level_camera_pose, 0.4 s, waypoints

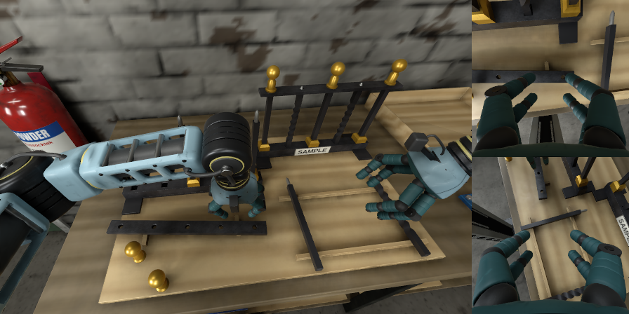R 272 354 238, -56 82 10, 17 0 99, 59, tips 18 -38 131, 19 37 131, -19 38 131, -19 -38 131. L 5 415 248, 8 98 17, 100 -8 1, 43, tips 19 30 131, 19 -30 131, -19 -29 131, -19 29 131. Base. Head -3 46. Camera 548, 0 72 69, 100 0 0
R568588309444582510517500599059t500500500i500500500m500500500r500500500 L501604312508598517600492501043t500500500i500500500m500500500r500500500 B500500500 E500500

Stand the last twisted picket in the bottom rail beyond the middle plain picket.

R568589309443582510517500599059m500501500 L501604312507598517600492501044 B511403441
